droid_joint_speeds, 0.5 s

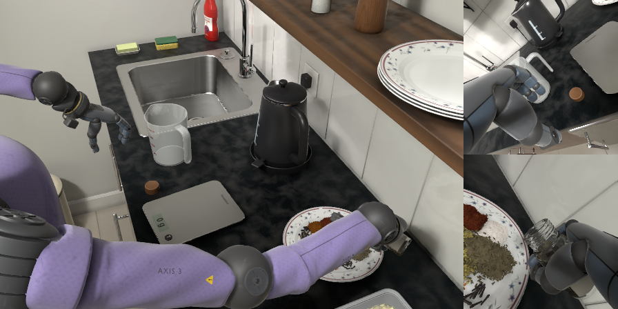R joints 49 44 -11 34 49 -45 -19, 577 -644 62, 9 -5 -100, 96 -28 10, 0, tips 17 30 103, 26 38 104, 7 38 104. L joints 89 23 -98 92 58 -55 51, 536 28 163, 0 1 -100, -87 50 1, 57, tips 17 -4 106, 26 -76 106, 7 -76 106. Torso joints 467. Camera -152 -634 810, 72 34 -61, 42 -91 -1

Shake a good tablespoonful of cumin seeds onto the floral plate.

[-0.21, 0.05, 0.09, 0.44, 0.12, -0.30, 0.23, 1.00, 0.000, 0.000, 0.000, 0.000, 0.000, 0.000, 0.000, 0.000, 0.000, 0.00, 0.00, 0.00, 0.00, 0.00, 0.00, 0.00, 0.31, 0.000, 0.000, 0.000, 0.000, 0.000, 0.000, 0.000, 0.000, 0.000, 0.000]
